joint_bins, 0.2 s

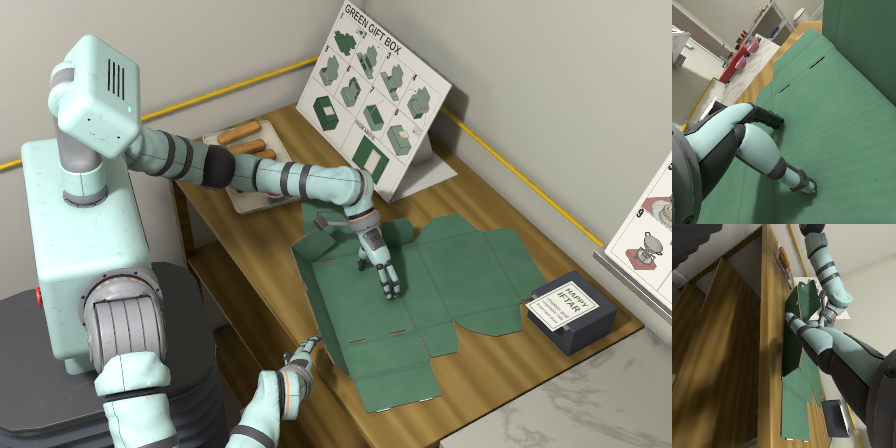R joints -3 54 -24 136 59 -51 -15, 325 -170 38, 38 7 -92, 34 92 21, 24, tips 51 85 63, 22 117 85, 3 125 90. L joints 47 24 -36 76 88 -76 -18, 526 50 13, 2 -3 -100, -29 96 -4, 81, tips 13 10 103, 18 -89 104, 4 -90 106. Torso joints 269. Base. Camera 65 -1131 1372, 22 69 -69, 95 -32 -2

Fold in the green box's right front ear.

128 128 128 128 128 128 128 0 119 120 136 129 114 137 129 67 114 128 128 128 128 128 128 128 229 128 127 128 128 128 128 128 128 127 128 128 128 128
